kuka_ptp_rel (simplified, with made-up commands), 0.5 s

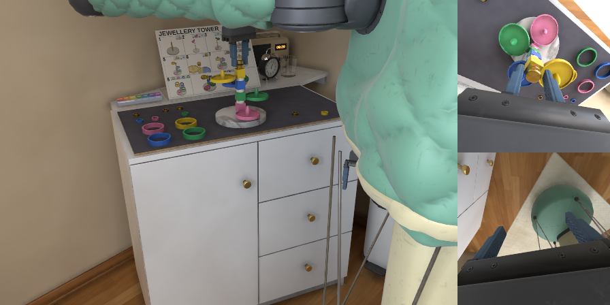R joints 34 42 -79 119 -130 82 -72, 441 -82 656, -14 10 -98, -56 -83 0, 110. L joints 90 53 -95 109 87 -85 -92, 744 260 1014, 0 0 -100, -53 85 0, 36. Torso joints 726. Camera -634 472 1329, 90 -11 -42, -13 -99 -3

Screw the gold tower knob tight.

R: PTP_REL {A1 0.15, A2 0.08, A3 0.10, A4 0.36, A5 0.18, A6 0.28, A7 0.16}
L: PTP_REL {A1 -0.10, A2 0.09, A3 0.53, A4 -0.09, A5 0.45, A6 -0.39, A7 59.44}
SET_torso({t1 -3.7})
